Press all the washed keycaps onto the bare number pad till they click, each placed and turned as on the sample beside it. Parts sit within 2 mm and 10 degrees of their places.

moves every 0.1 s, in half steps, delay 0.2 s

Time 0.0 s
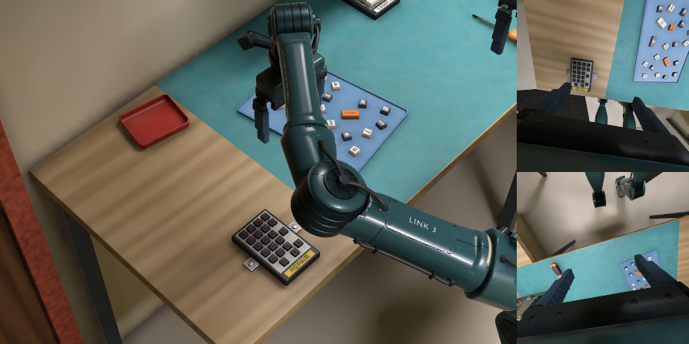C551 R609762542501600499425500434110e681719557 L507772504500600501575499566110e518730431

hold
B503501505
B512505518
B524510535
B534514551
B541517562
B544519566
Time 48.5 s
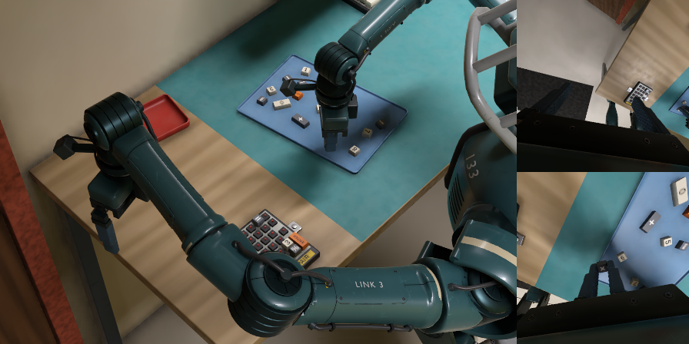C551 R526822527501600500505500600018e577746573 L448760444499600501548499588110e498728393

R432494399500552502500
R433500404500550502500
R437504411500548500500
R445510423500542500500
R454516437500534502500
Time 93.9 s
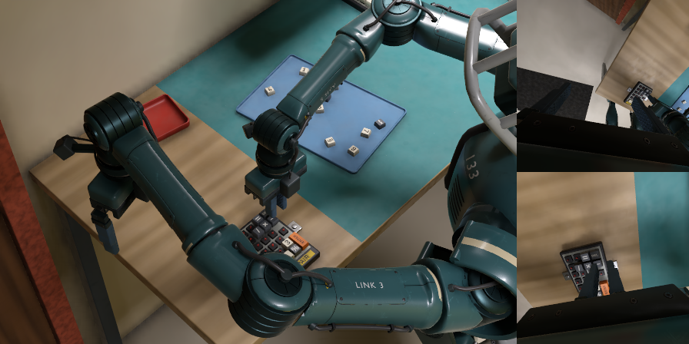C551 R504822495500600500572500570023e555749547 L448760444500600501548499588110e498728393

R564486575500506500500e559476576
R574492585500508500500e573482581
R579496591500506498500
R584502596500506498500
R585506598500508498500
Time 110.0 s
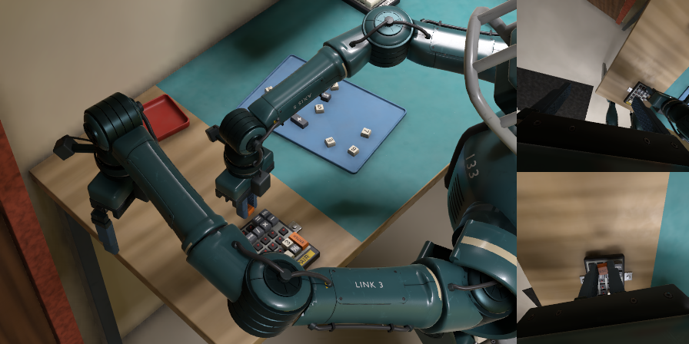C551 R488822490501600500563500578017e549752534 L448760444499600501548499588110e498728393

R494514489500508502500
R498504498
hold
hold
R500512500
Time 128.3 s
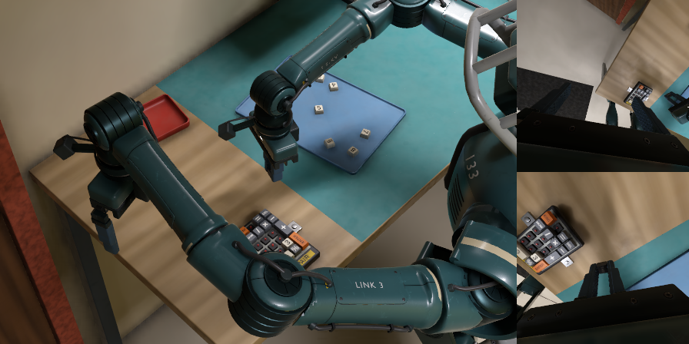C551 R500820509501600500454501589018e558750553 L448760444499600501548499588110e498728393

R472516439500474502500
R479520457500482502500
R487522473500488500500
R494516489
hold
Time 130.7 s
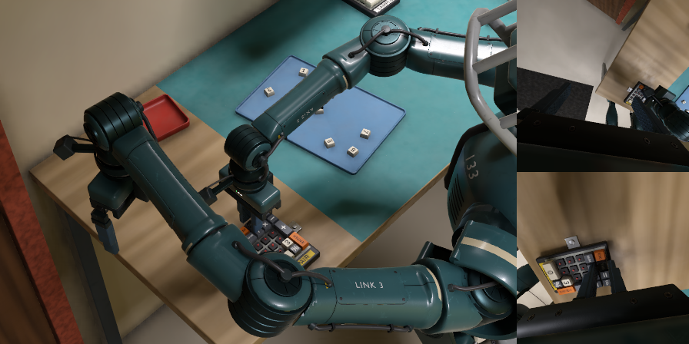C551 R490827488501600500429500571021e548756532 L448760444500600501548499588110e498728393

hold
hold
hold
R500510498
R500518498
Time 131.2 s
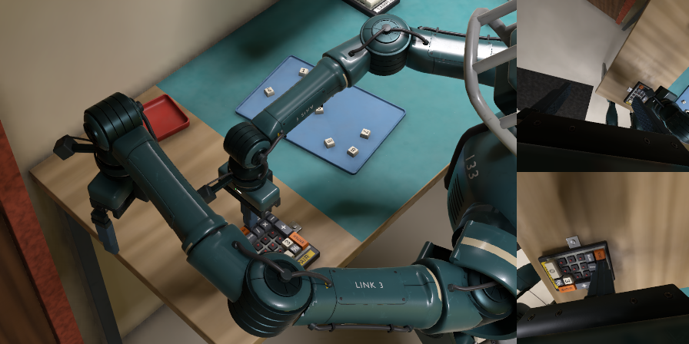C551 R490825488501600500429500571000e548756532 L448760444500600501548499588110e498728393

R500522500
R500524502
R500526502
hold
hold
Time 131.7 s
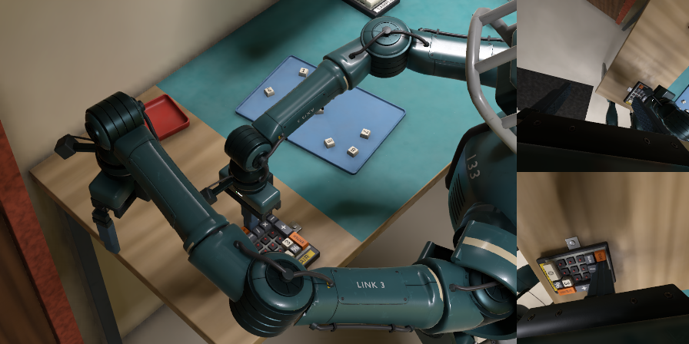C551 R490827488500600500429500571000e548757532 L449759444499600501548499588110e498728393

R500508502
R500492502500500500523
R502480509500498500500
R506472518
R509476535500496500500
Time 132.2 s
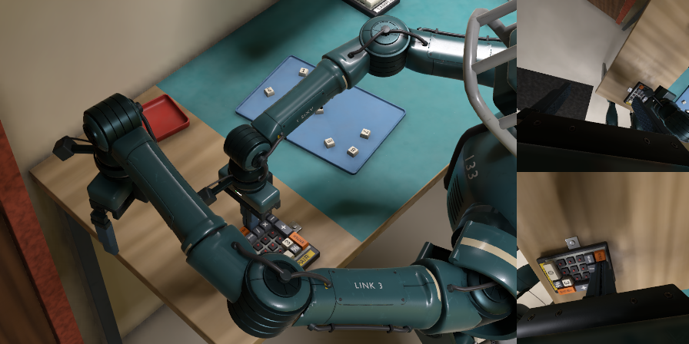C551 R490826488500600500429500571006e548757532 L448760444500600501548499588110e498728393

R512482550500494500500
R517486565500492500500
R520488576500492500500
R524490589500490500500e537482567
R526494598500488500500
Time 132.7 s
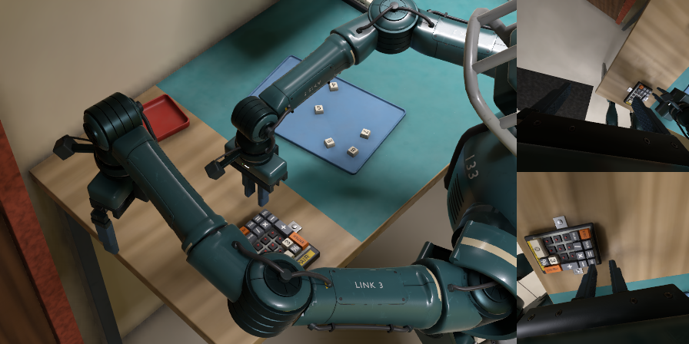C551 R494821501500600500426500567023e552752542 L448760444500600501548499588110e498728393

R528498606500488500500
R529500613500488498500
R530500617500486498500
R534504620500486500500
R534506620500486500500
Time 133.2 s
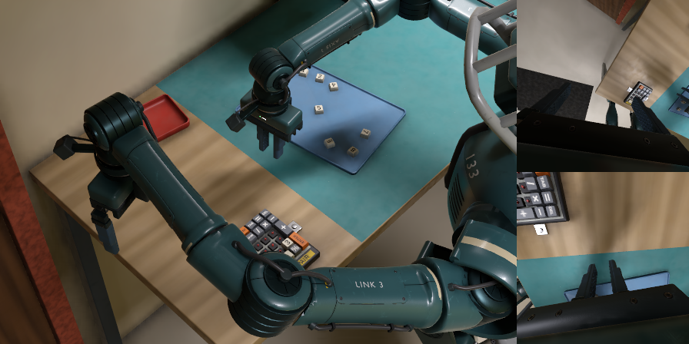C551 R501819529500600500419500558023e564750561 L448760444500600501548499588110e498728393

R533508622500486498500
R532510617500488498500
R532514615500488500500
R530514609500488500500
R527518602500488500500
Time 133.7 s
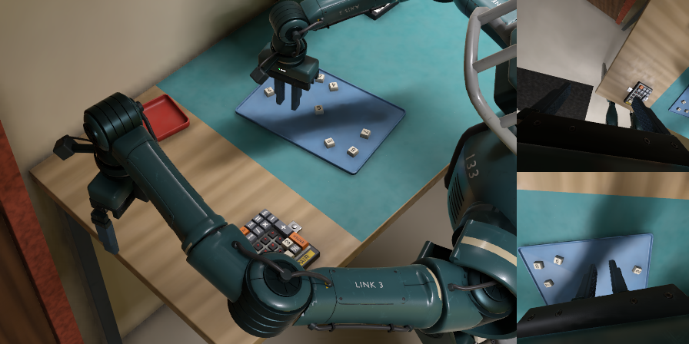C551 R509821561500600500412501547023e580752575 L448760444500600501548499588110e498728393

R525534591502488500500e524512513
R523548583502490500500
R518536567500492500500
R515518554500494500500
R510504537
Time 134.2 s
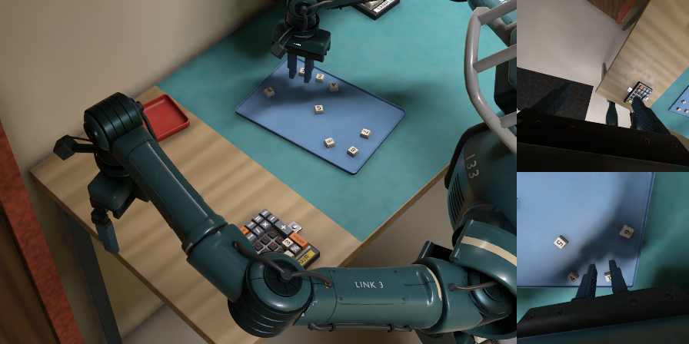C551 R516830586500600500407500538023e588756580 L448760444500600501548499588110e498728393

R507502524500498500500
R501500513
hold
hold
hold
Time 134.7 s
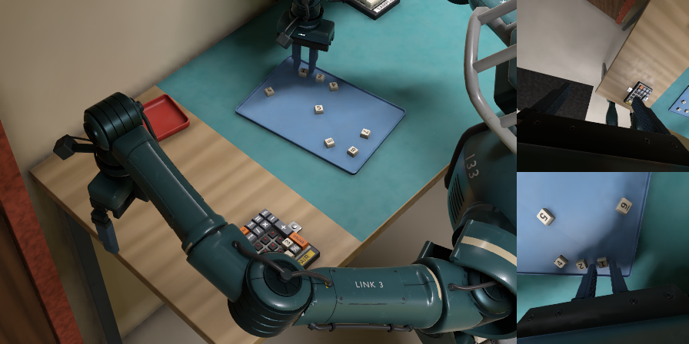C551 R518831594500600499406500535023e590758581 L448760444500600501548499588110e498728393

R500506500
R500514500
R500518500
R500514500
R500510498
hold
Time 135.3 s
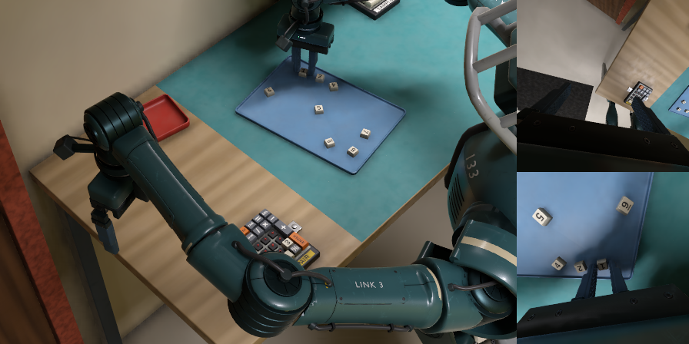C551 R518833594500600499406500535023e589759581 L448760444500600501548499588110e498728393

R500502500
R500502500500500500489
hold
hold
hold
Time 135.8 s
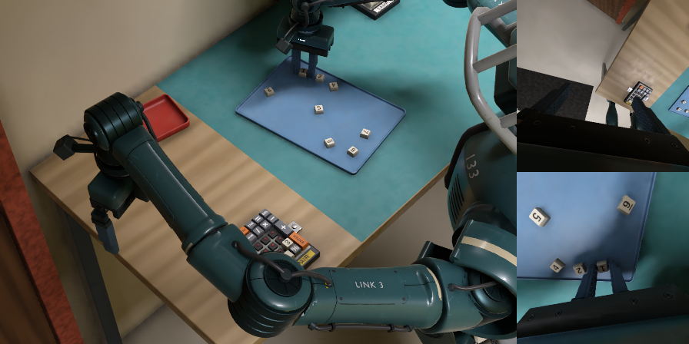C551 R518835594500600500406500535020e589760581 L448760444499600501548499588110e498728393

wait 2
R500490500
R500480500
R497480493500498500500
R497486483500496500500
R495490466500492500500
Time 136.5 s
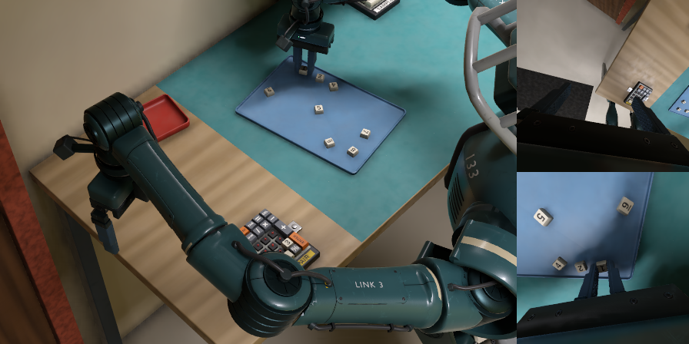C551 R518832594500600500406500535017e590759581 L448760444500600501548499588110e498728393

R492490451500486500500
R489476436500482500500
R486462423500480500500
R484464411500476500500
R485478401500474498500
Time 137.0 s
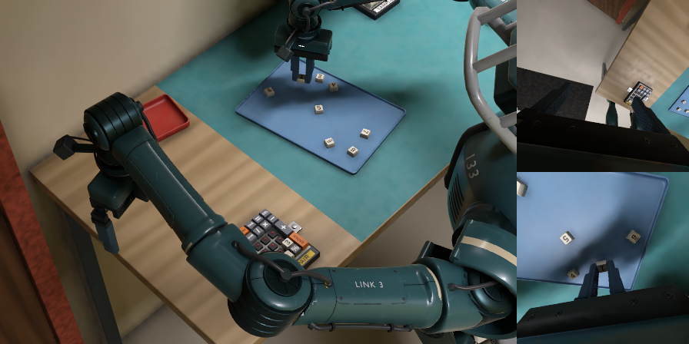C551 R516827581500600500403500524017e590756581 L448760444500600501548499588110e498728393

R482484394500470498500e467480481
R482486386500468500500
R481488377498468500500
R480490375498468500500
R480492373500466500500
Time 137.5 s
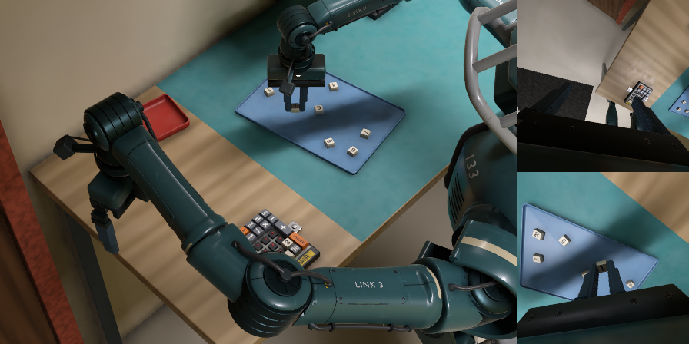C551 R512822552500600500400500497017e582751577 L448760444500600501548499588110e498728393

R481494371500464500500
R481496371498466500500
R480498373498466500500
R479498377500466502500
R481500381500468502500
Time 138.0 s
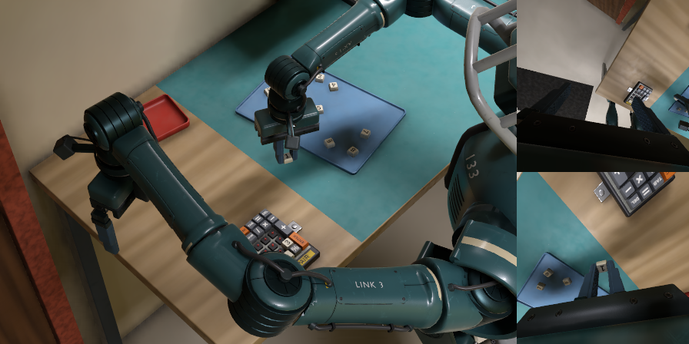C551 R506820515501600500407501463017e563751560 L448760444499600501548499588110e498728393

R483502390498472500500
R485506397498472500500
R487508407500474500500
R487510417500478502500
R488512430500482502500
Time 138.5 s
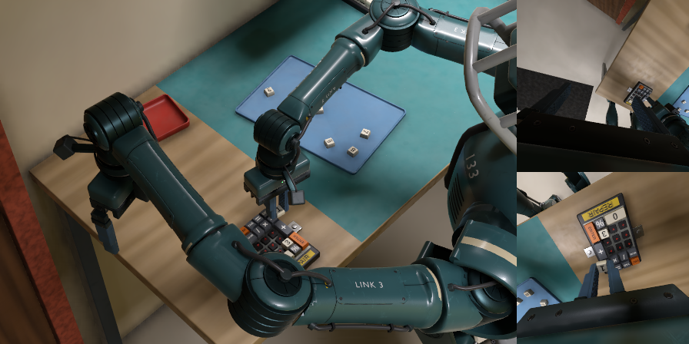C551 R502820488501600500420501441017e553753544 L448760444499600501548499588110e498728393

R491516445500486500500
R496518462500490500500
R497518477500494500500
R498512489500496502500
hold
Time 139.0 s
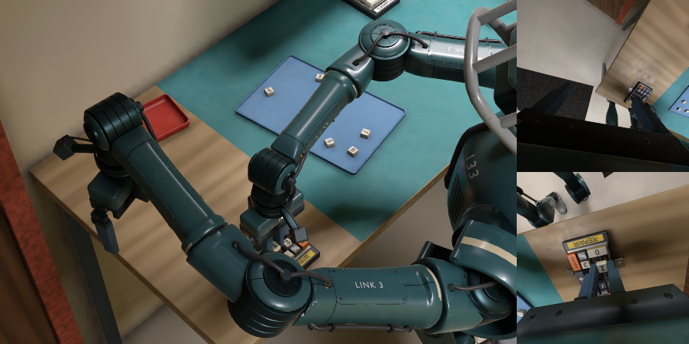C551 R500825472501600500429501430017e547757528 L448760444499600501548499588110e498728393

R500500500
hold
R500500500
R500506500
R500510500
R500514500
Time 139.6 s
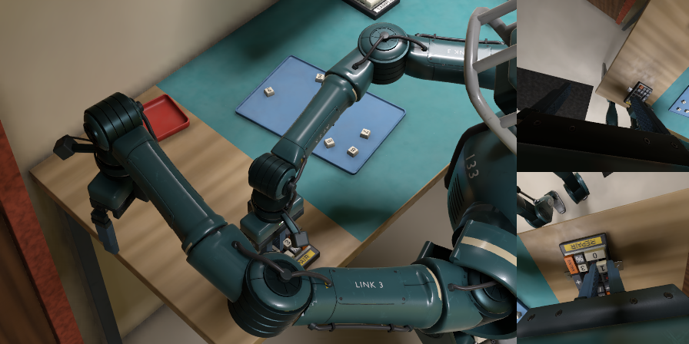C551 R500826472500600500429500429017e547757528 L448760444500600501548499588110e498728393

R500514500
R500510500
R500506500
hold
hold
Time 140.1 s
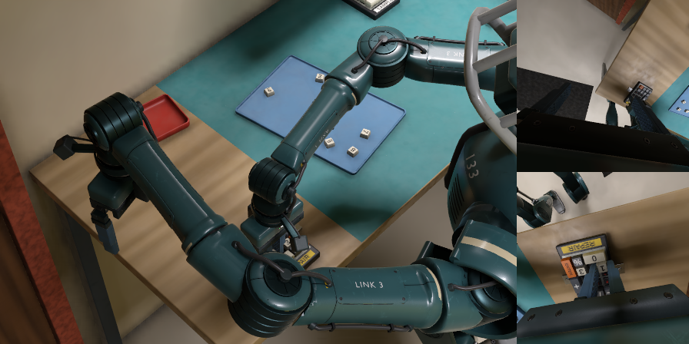C551 R500829472500600500429500429017e547759528 L448760444500600501548499588110e498728393

R500502500500500500510
R500502500500500500503
R500494500
R500482500
R500478500
R502488498
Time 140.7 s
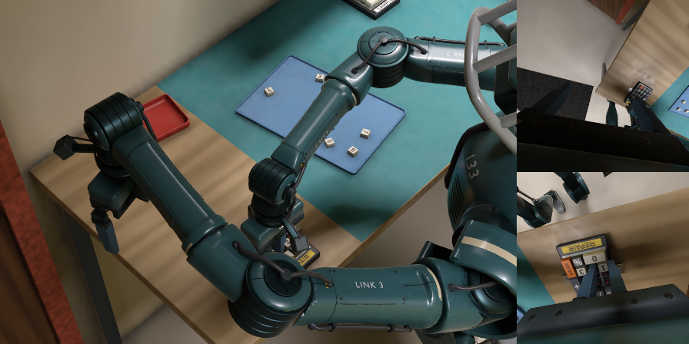C551 R500828472500600500430500429020e547758528 L448760444500600501548499588110e498728393

R503496497
hold
hold
R500500500500500500480
hold
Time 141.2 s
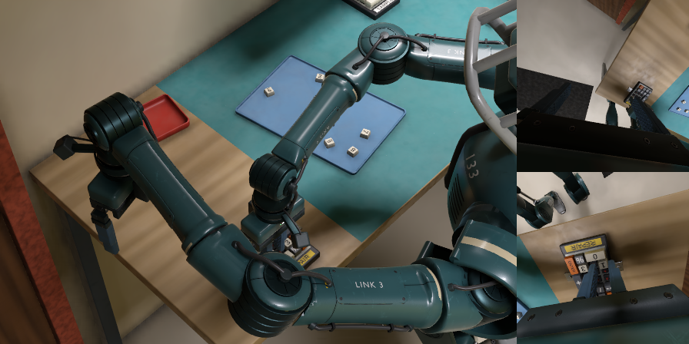C551 R500825471500600500429500429020e547757528 L448760444500600501548499588110e498728393

hold
hold
R500502500
R500510500
R500518500
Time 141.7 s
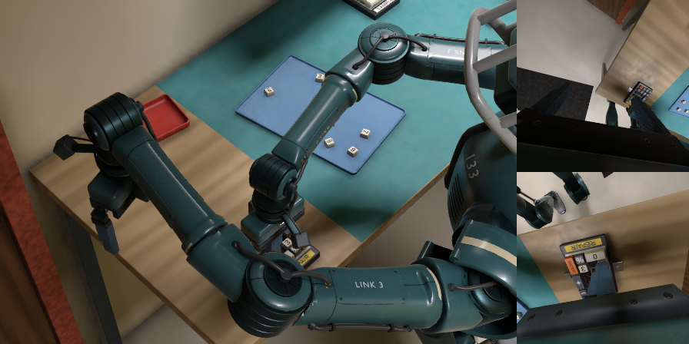C551 R500825471500600500429500429000e547757528 L448760444500600501548499588110e498728393

R500522500
R500524500
R500526500500500498500
hold
hold
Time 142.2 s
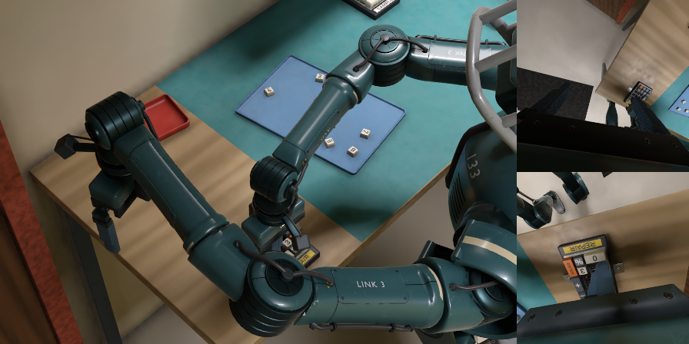C551 R500827471500600500429500429000e547758528 L449759444499600501548499588110e498728393

hold
R500508500
R500492502500500500523
R500480508
R500472518500502500500
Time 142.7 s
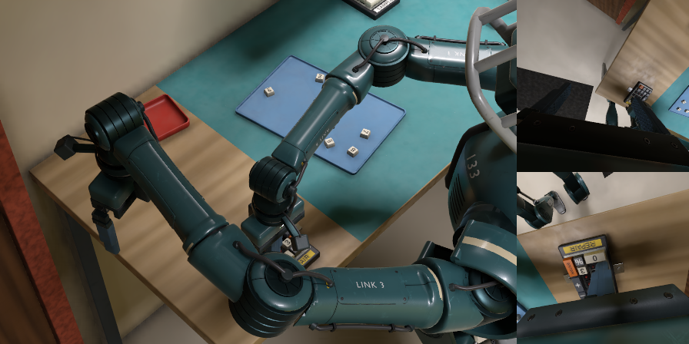C551 R500827471501600500429501429000e547758527 L448760444500600501548499588110e498728393

R501476535e508480528
R500480549500504500500e510480537
R498484565500506500500e518486551
R500488578500506500500e522490558
R499490592500508500500e527490563
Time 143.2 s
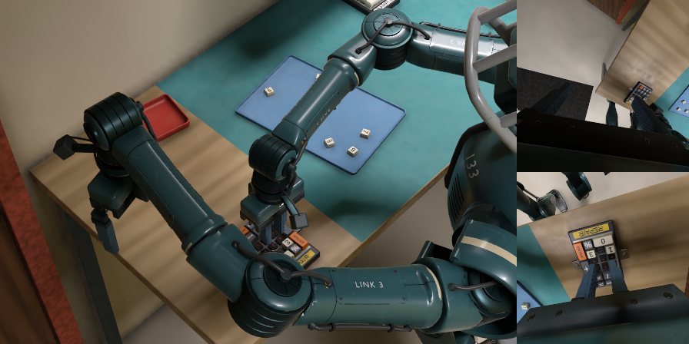C551 R500821480500600500428500431023e549754534 L448760444499600501548499588110e498728393

R499492600500508500500
R499494608500508500500
R500496615500510500500
R499498620500510498500
R498502622500510498500
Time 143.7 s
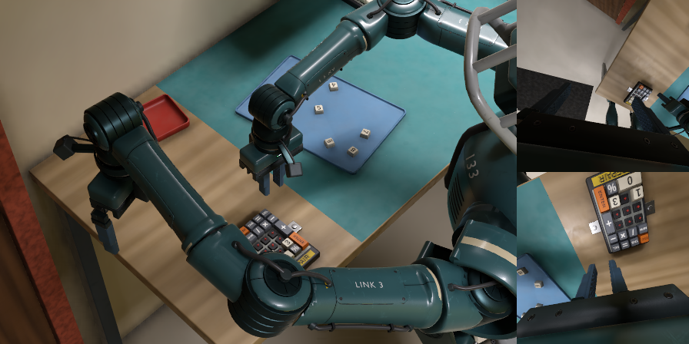C551 R500819510500600500422500437023e559752554 L448760444500600501548499588110e498728393

R500504623500510500500
R500506623502510500500
R499508620502510500500
R500510615500510500500
R501512611500510500500
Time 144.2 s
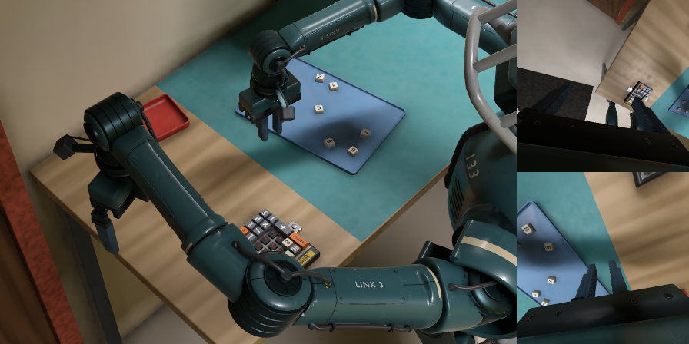C551 R499819539500600500417500444023e568753565 L448760444499600501548499588110e498728393

R500514604500508500500
R499516592500508500500
R500518584502508500500
R499518569502506500500
R500520555500504500500
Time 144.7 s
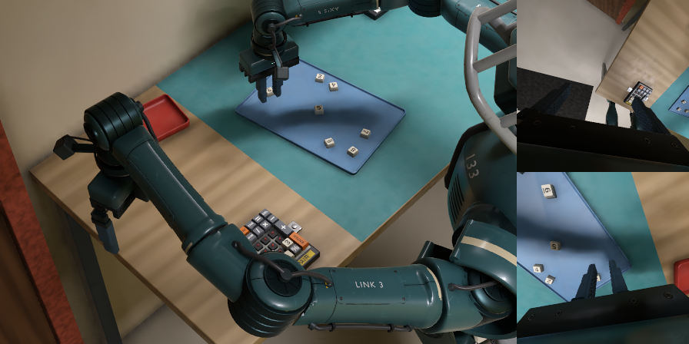C551 R499823569500600500412500452023e573757570 L448760444499600501548499588110e498728393

R498524538500502500500
R499522524502502500500
R500514510
hold
hold
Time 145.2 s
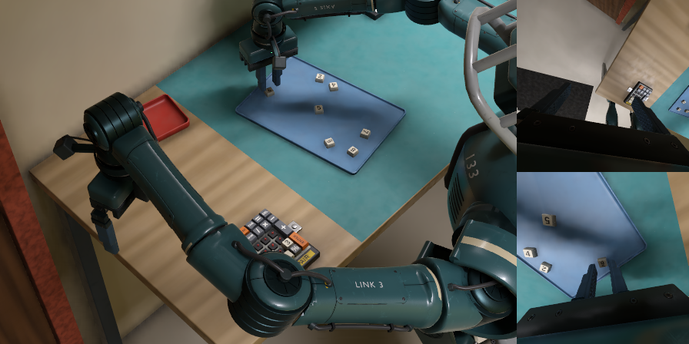C551 R499829579500600500411500454023e572760569 L448760444500600501548499588110e498728393

R500500500
R500502500
R500514500
R500528500
R500528500
R500520500
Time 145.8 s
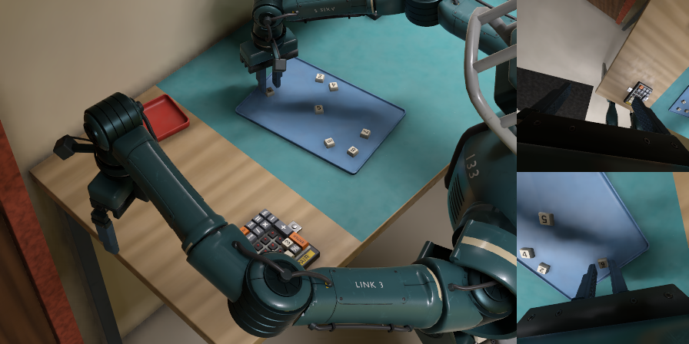C551 R499831579500600500411500454023e572761569 L448760444499600501548499588110e498728393

R500510500
R500504500
R500502500
R500502500500500500489
hold
hold
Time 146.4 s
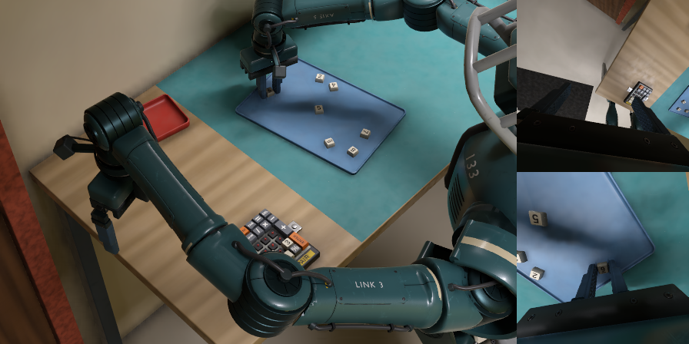C551 R499834579500600500411500454023e571763568 L448760444499600501548499588110e498728393

hold
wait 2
R500490500
R500478498
R499472494500506500500
R499474484500514500500
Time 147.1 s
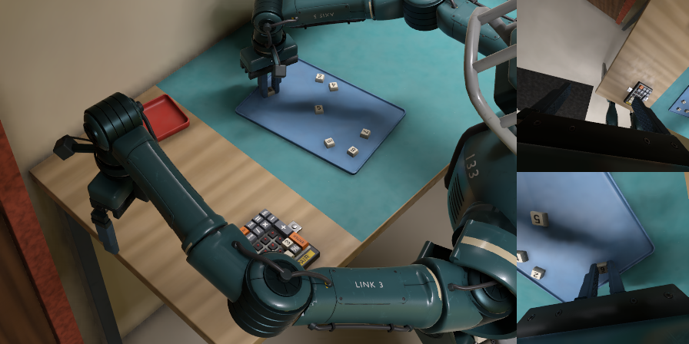C551 R499832579500600500411500454017e572762569 L448760444500600501548499588110e498728393

R500476469500526500500
R501476459500536500500e501476504
R500478445498548500500
R498478432498558500500
R501480420500568500500
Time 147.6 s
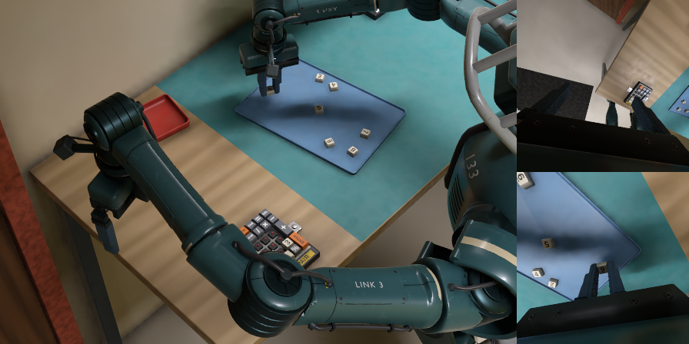C551 R499826571500600501403500475017e573758570 L448760444500600501548499588110e498728393

R500482412500576500500
R500486406500582500500
R499486400500588500500
R500488396498590500500
R501490392498594500500
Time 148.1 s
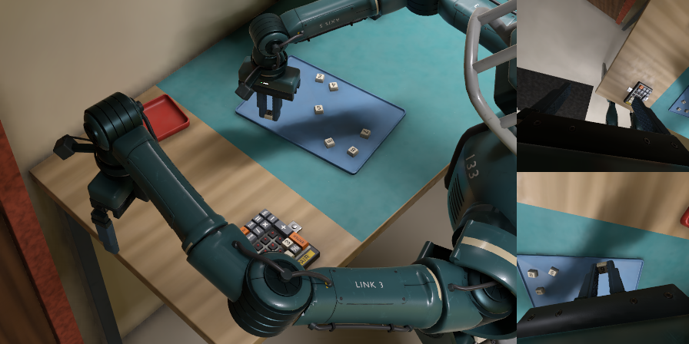C551 R499821546500600501413500550017e570753567 L448760444500600501548499588110e498728393

R501492392500594500500e467480462
R500496394500594500500
R502498396500592500500
R501500398500590500500
R500502404500586500500
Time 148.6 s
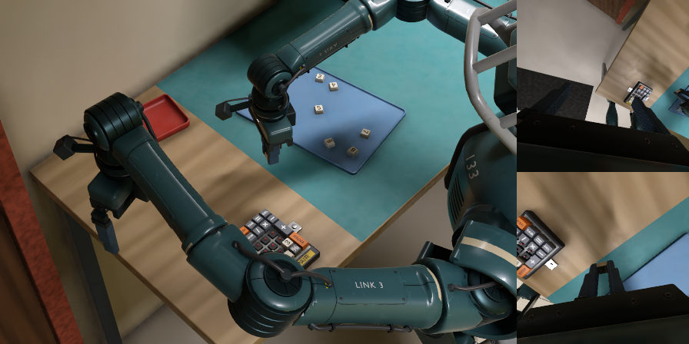C551 R500820519501600500473500596017e563749559 L448760444500600501548499588110e498728393

R499504408500580502500
R499506418500572502500
R501510427498566500500
R501514439498554500500
R501516449500544500500
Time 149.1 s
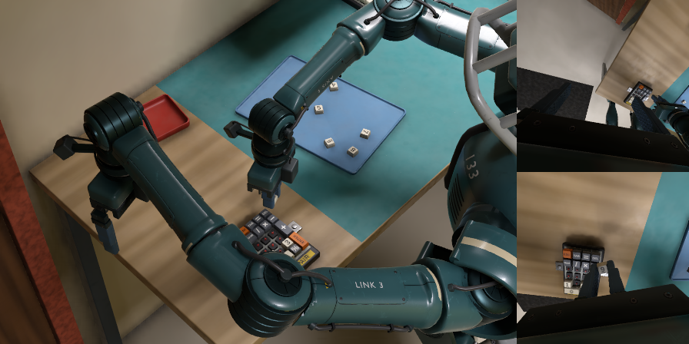C551 R500821495500600500545499589017e554748545 L448760444499600501548499588110e498728393

R501518465500532500500
R501520478500520500500
R500514490
hold
hold
